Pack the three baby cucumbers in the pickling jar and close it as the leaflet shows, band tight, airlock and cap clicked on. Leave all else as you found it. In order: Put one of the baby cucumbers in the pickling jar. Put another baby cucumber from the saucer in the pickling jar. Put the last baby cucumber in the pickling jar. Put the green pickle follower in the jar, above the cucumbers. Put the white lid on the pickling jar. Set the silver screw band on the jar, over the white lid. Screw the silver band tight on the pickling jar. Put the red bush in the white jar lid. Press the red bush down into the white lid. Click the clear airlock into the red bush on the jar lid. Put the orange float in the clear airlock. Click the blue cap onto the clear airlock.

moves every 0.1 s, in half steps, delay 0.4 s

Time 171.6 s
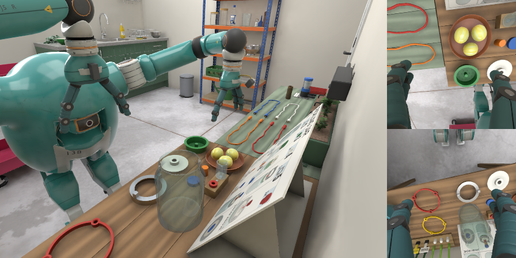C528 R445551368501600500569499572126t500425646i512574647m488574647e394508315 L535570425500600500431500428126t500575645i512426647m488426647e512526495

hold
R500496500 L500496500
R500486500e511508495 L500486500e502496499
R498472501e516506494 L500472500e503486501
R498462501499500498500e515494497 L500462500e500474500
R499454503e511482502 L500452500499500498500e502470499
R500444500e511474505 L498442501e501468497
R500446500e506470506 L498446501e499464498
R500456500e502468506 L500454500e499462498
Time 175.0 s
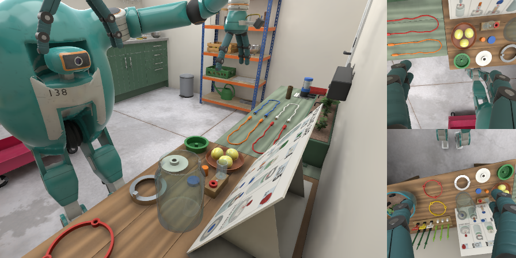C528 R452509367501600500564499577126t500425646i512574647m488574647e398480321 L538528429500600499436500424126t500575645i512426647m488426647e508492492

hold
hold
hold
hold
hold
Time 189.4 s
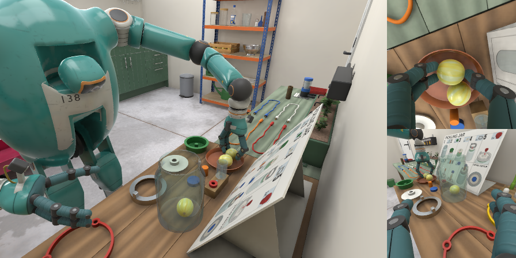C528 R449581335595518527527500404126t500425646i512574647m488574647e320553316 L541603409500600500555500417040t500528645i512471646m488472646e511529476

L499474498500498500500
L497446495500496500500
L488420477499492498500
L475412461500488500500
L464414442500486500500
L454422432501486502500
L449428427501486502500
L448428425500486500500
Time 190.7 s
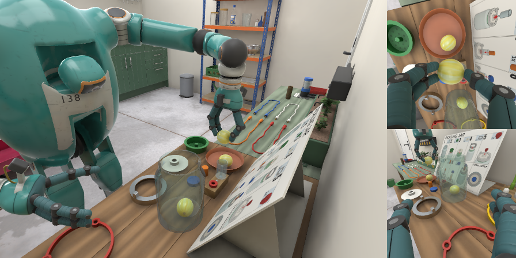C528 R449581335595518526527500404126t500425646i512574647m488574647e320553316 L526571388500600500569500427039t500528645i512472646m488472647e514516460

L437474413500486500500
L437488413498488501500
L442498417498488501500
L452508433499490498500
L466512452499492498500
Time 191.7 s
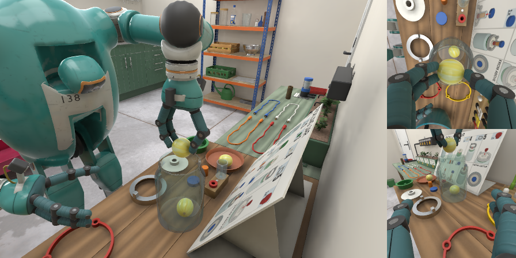C528 R449581335595518527527500404126t500425646i512574647m488574647e320553316 L497558348500600500583500444039t500528645i512472646m488472647e502511422

L502518499
L503534501t500494499i500505499m500505499
L501540502t500498500i500502500m500502500
L500534500t500501500i500499500m500499500
L500520500t500502500i500498500m500498500
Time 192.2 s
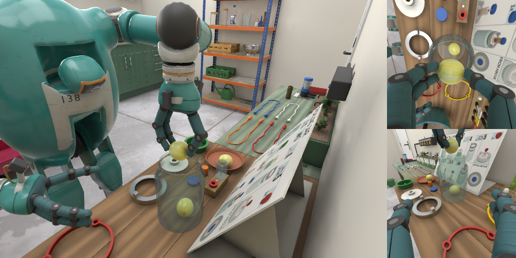C528 R449581335595518527527500404126t500425646i512574647m488574647e320553316 L497559348500600500583500444039t500528645i512472646m488472647e502511423

L500506500t500503500i500496500m500496500
Lt500503500i500496500
Li500497500m500497500
L500496500t500503500i500498500m500497500
L501478502t500506500i500494500m500494500
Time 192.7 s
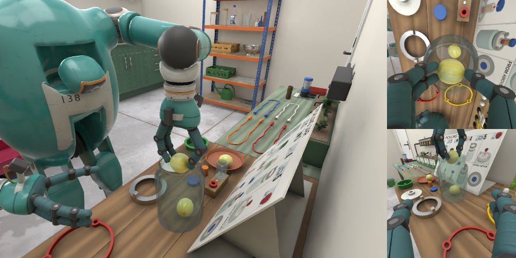C528 R449581335595518527527500404126t500425646i512574647m488574647e320553316 L497567348500600500583500444043t500530645i512470646m488471647e502515423

L505458506500498500500t500506500m500494500
L521454527500490500500
L535464551500484500500
L554484574501480502500
L559502584501478502500
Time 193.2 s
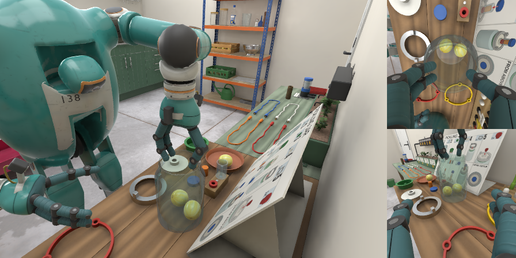C528 R449581335595518527527500404126t500425646i512574647m488574647e320553316 L497564348500600500583500444053t500536645i512465646m488465647e503513423

L561520588500478500500e530520586
L560528586502478499500
L560540586503478501500
L560542582500478500500
L556550579500478500500
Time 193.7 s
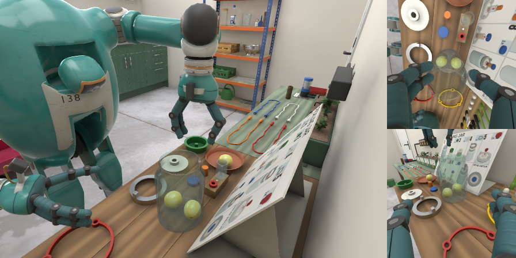C528 R449581336595518527527500404126t500425646i512574647m488574647e320553316 L511559368500600499592500460060t500539645i512462646m488462647e511512442

L553554576500478500500
L549562574502478499500
L545564565500478500500
L529558543500484500500
L516548523500490500500
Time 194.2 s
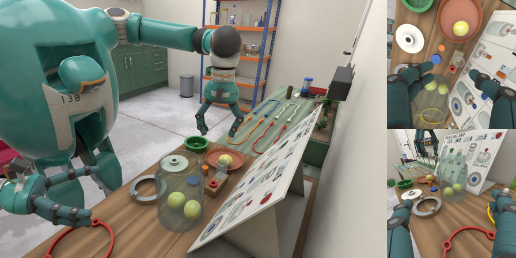C528 R449581335595518527527500404126t500425646i512574647m488574647e320553316 L525570387500600500597500478060t500539645i512462646m488462647e514518463

L506528508
hold
hold
hold
hold
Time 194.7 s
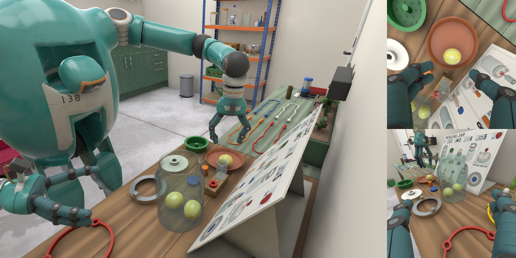C528 R449581335595518527527500404126t500425646i512574647m488574647e320553316 L533585399499600500600501492060t500539645i512462646m488462647e513523472

hold
hold
hold
hold
hold
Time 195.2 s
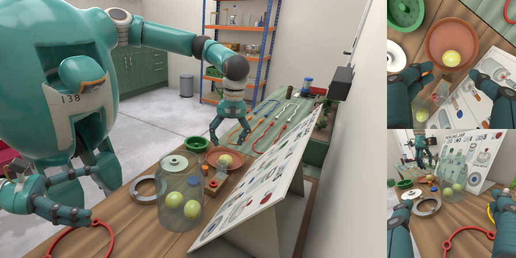C528 R449581335595518527527500404126t500425646i512574647m488574647e320553315 L534585399500600500600500492060t500539645i512462646m488462647e513523472

hold
L500518500
L500538500
L498550501
L498550501
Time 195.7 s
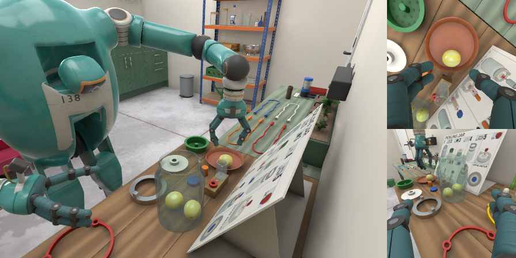C528 R449581335595518527527500404126t500425646i512574647m488574647e320553316 L533585399500600500600500492060t500539645i512462646m488462647e513523472

L500548500
L501546502t500496500i500504500m500504500
L500540500t500488500i500512500m500512500
L500532500t500488500m500512500
L500518500t500492500i500508500m500507500
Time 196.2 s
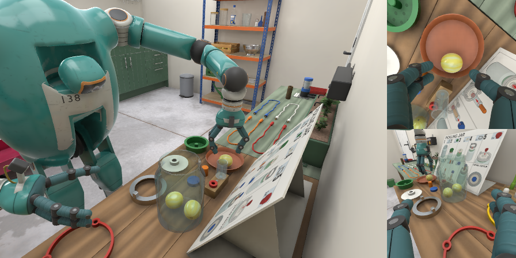C528 R449581335595518527527500404126t500425646i512574647m488574647e320553315 L533596399500600500600500492060t500539645i512462646m488462647e511529471

Lt500498499i500501499m500502499
Lt500495498i500503499m500503499
Lt500492498i500505499m500505499
Lt500493498m500505499
Lt500492499i500507499m500507499
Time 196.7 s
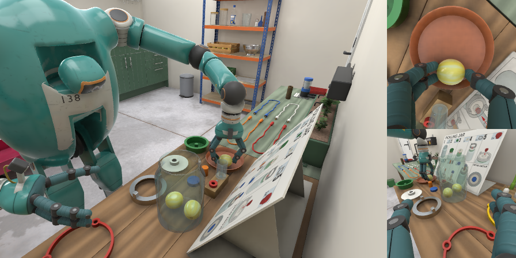C528 R449581335595517527527500404126t500425646i512574647m488574647e320553315 L534603399500600500600500492042t500530646i512471647m488471647e510532470

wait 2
L497480499t500492498
L495454494
L487428480
L476420467
L467418454
L464422447
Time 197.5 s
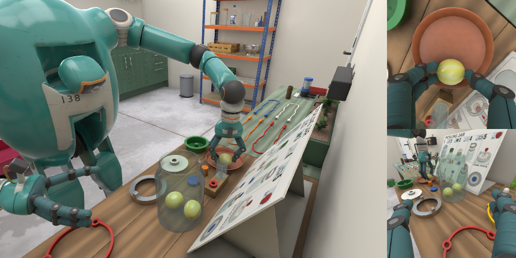C528 R449581336595518527527500404126t500425646i512574647m488574647e320553316 L533599399500600500600500492040t500529645i512472646m488472647e511530470

L460424444
L456428441
L457432439
L455434435
L454436432
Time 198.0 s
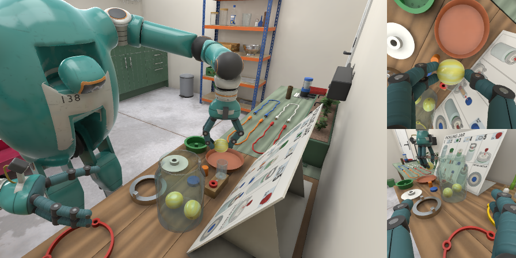C528 R449581335595518527527500404126t500425646i512574647m488574647e320553316 L524578387500600500600500492040t500529645i512472646m488472647e513522462

L451442431
L449454427
L447468424
L446488422
L451504426
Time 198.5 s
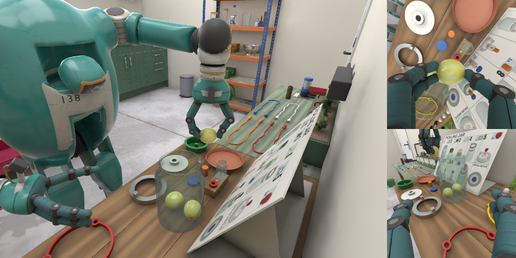C528 R449581335595518526527500404126t500425646i512574647m488574647e320553316 L511559368500600500600500492040t500529645i512472646m488472647e511514444

L461510441
L473510460
L485506480
hold
hold
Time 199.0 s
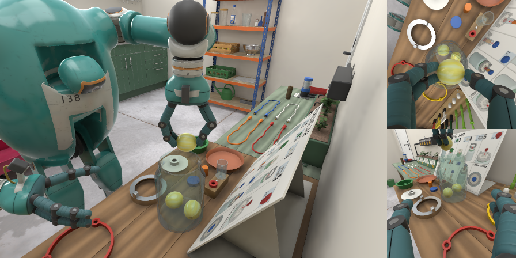C528 R449581335595518526527500404126t500425646i512574647m488574647e320553315 L499558351500600501600500492040t500529645i512472646m488472647e504512425

hold
hold
L502518499
L503534501t500494499i500504499m500505499
L501540502t500498500i500502500m500502500
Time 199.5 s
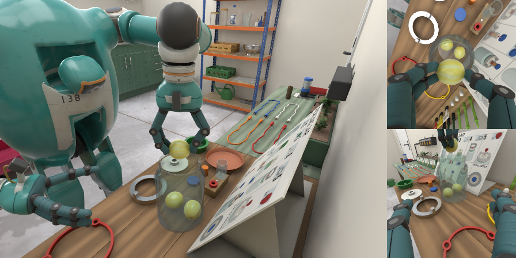C528 R449581335595518527527500404126t500425646i512574647m488574647e320553315 L497558348500600500600500492040t500529645i512472646m488472647e502512422

L500534500t500501500i500499500m500499500
L500522500t500502500i500498500m500498500
Lt500503500i500496500m500496500
L500500500t500503500
Lm500497500
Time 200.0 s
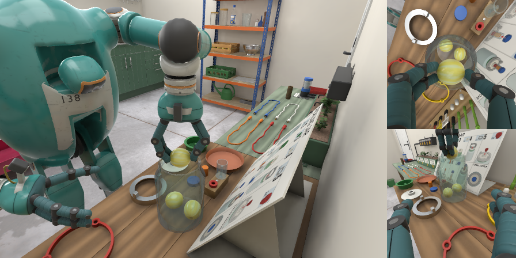C528 R449581335595518527527500404126t500425646i512574647m488574647e320553316 L497566348500600500600500492043t500530646i512471646m488471647e502516423

L500498500t500496500i500503500m500504500
L501480502t500488500i500512500m500512500
L501460506t500488500
L503454528t500488500i500512500m500513500
L508464554t500495500i500505500m500506500
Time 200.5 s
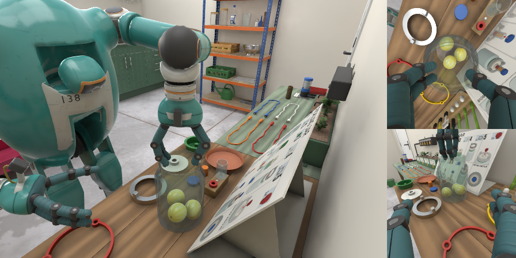C528 R449581335595518527527500404126t500425646i512574647m488574647e320553316 L497567348500600500600500492048t500533646i512468646m488468647e502516423

L512480579t500496500i500505500m500505500
L513494595t500497499i500502499m500502499
L514508601t500494498i500504499m500505498e535494599
L515518603t500499500i500501500m500502500e529494604
L514524601t500497499i500502499m500503499
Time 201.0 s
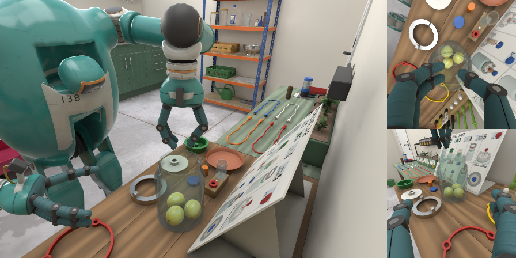C528 R449581335595518527527500404126t500425646i512574647m488574647e320553316 L499557362500600500600500492019t500518646i512482646m488483647e508513433

L513530599t500502501i500500501m500499501
L512532597
L512536597m500498501
L514538596
L513540595
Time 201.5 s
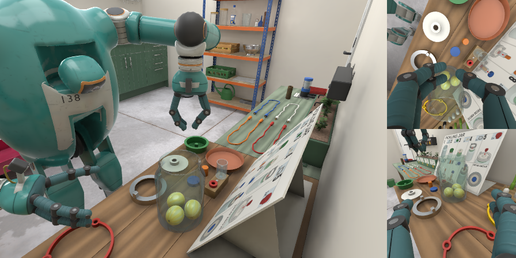C528 R449581335595518527527500404126t500425646i512574647m488574647e320553316 L503563389500600500600500492013t500515645i512484646m488486646e514513460

L512544593
L511548591
L512552584
L510554576
L507550553
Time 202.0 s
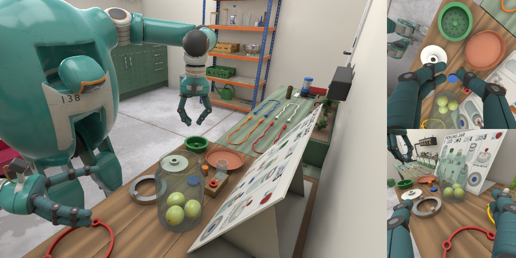C528 R449581335595517527527500404126t500425646i512574647m488574647e320553316 L506575414500600500600500492016t500516645i512484647m488484647e511515487

L503542528
L502526508
hold
hold
hold
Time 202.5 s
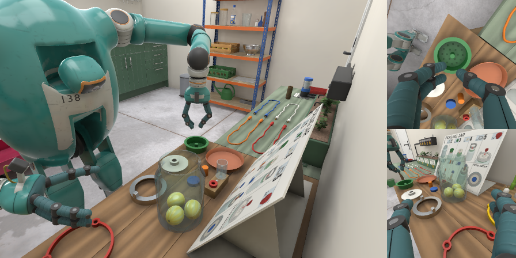C528 R449581335595518527527500404126t500425646i512574647m488574647e320553316 L508587429500600500600500492016t500517645i512484647m488484647e506516502

L500516500
L503536501
L503550501
L504552500
L503550501
L501546502t500496500i500505500m500504500
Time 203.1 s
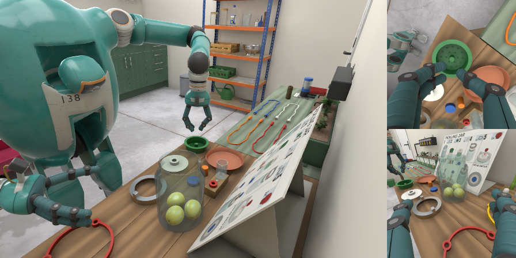C528 R449581335595518527527500404126t500425646i512574647m488574647e320553316 L508590428500600500600500492016t500517645i512484647m488484647e505518502

L500538500m500505500
L500530500t500495500i500505500m500505500
L500518500t500495500i500506500m500506500
Lt500495500i500506500m500506500
Lt500499500i500501500m500501500
